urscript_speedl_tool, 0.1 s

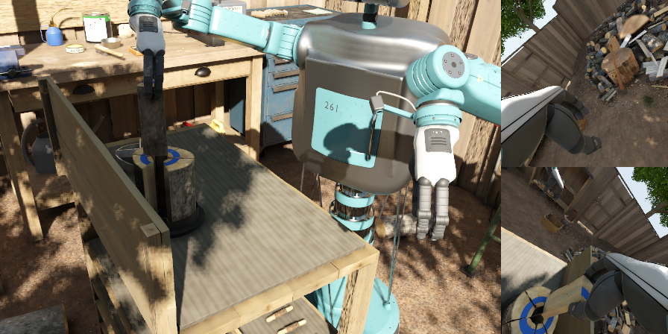R -184 288 846, -6 100 -4, 21 -3 -98, 42, tips 16 18 124, 21 75 125, 4 74 125. L 263 377 542, 5 100 -8, 17 7 98, 47, tips 16 -15 125, 21 -78 126, 4 -78 126. Base. Camera 620, 1 48 88, 100 -2 0

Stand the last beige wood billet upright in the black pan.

speedl(in_tool([-0.022, 0.172, 0.129, -0.01, -0.04, 0.13]), a=5) # right
rq_move(183) # right
set_thumb([0.000, 0.000, 0.000]) # right
set_index([0.000, 0.000, 0.000]) # right
set_middle([0.000, 0.000, 0.000]) # right
speedl(in_tool([0.000, 0.000, 0.000, 0.00, 0.00, 0.00]), a=5) # left
rq_move(129) # left
set_thumb([0.000, 0.000, 0.000]) # left
set_index([0.000, 0.000, 0.000]) # left
set_middle([0.000, 0.000, 0.000]) # left
set_base([0.000, 0.000, 0.00])
